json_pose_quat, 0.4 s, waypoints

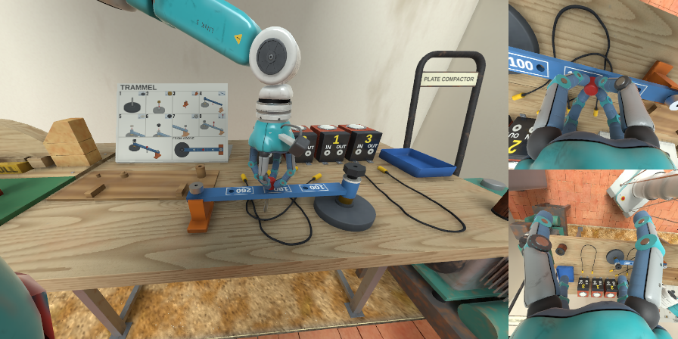R 421 -268 415, 0 0 -100, 0 100 0, 126, tips 0 -73 123, 72 0 123, 0 72 123, -72 0 123. L 413 205 91, -1 0 -100, -98 -18 0, 14, tips 0 12 122, 16 0 122, 0 -16 122, -12 0 122. Base. Head 36 28. Camera 150 54 279, 71 52 -47, 59 -81 0
{"right": {"position": [0.421, -0.268, 0.415], "rotation": [0.001, 0.000, -1.000, -0.001], "gripper": 0.126, "thumb": [0.000, -0.073, 0.123], "index": [0.072, 0.000, 0.123], "middle": [0.000, 0.072, 0.123], "ring": [-0.072, 0.000, 0.123]}, "left": {"position": [0.413, 0.205, 0.091], "rotation": [0.000, 0.770, -0.639, -0.003], "gripper": 0.014, "thumb": [0.000, 0.012, 0.122], "index": [0.016, 0.000, 0.122], "middle": [0.000, -0.016, 0.122], "ring": [-0.012, 0.000, 0.122]}, "base": [0.000, 0.000, 0.000], "head": [0.627, 0.489]}

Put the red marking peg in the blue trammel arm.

{"right": {"position": [0.422, -0.268, 0.415]}, "left": {"position": [0.414, 0.204, 0.086], "rotation": [0.000, 0.770, -0.638, -0.001], "gripper": 0.000, "thumb": [0.000, 0.003, 0.118], "index": [0.000, -0.001, 0.114], "middle": [0.001, 0.000, 0.114], "ring": [0.001, -0.001, 0.115]}}
